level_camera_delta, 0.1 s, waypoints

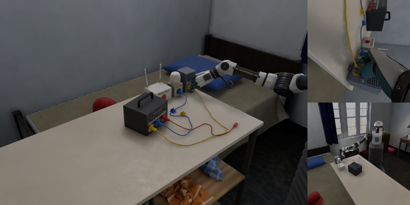R 226 729 1407, -47 67 57, -76 0 -64, 0, tips 17 37 124, 16 59 125, 6 45 63, -10 43 56, -22 42 51. Base. Camera 767, 0 51 86, 100 1 0

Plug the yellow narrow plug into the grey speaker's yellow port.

R500500501500500500500t501528487i506471486m500500501r500499501l500500500 B500501500
